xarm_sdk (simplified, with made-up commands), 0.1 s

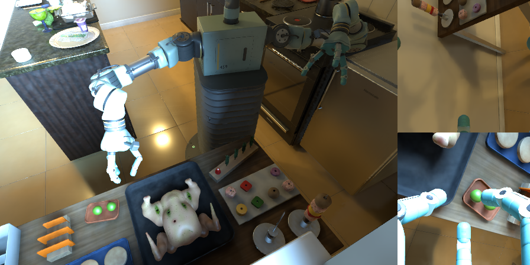R 578 -477 132, 48 -7 -87, 19 -96 19, 45, tips 0 -31 147, 26 15 146, -26 15 146. L 360 280 264, 68 -44 -58, -71 -61 -36, 142, tips 0 82 147, 71 -41 147, -71 -41 147. Base. Camera 1000 -273 739, -67 7 -74, 15 99 -4
right.set_servo_cartesian([578.4, -477.4, 132.4, 167.9, -26.9, 16.7])
right.set_gripper_position(269)
right.move_thumb(0.0, -30.9, 146.7)
right.move_index(26.3, 15.5, 146.4)
right.move_middle(-26.0, 15.1, 146.1)
left.set_servo_cartesian([360.1, 280.0, 264.4, -148.5, -46.7, -73.2])
left.set_gripper_position(850)
left.move_thumb(0.0, 82.0, 146.6)
left.move_index(71.1, -41.1, 146.5)
left.move_middle(-71.1, -41.0, 146.5)
base.move(0.0, 0.0, 0.0)

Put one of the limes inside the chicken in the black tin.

right.set_servo_cartesian([594.7, -509.5, 104.8, 166.1, -24.1, 13.5])
right.set_gripper_position(271)
right.move_thumb(0.0, -30.6, 146.1)
right.move_index(26.4, 15.2, 146.2)
right.move_middle(-26.4, 15.2, 146.2)
left.set_servo_cartesian([360.1, 280.1, 264.4, -148.5, -46.7, -73.2])
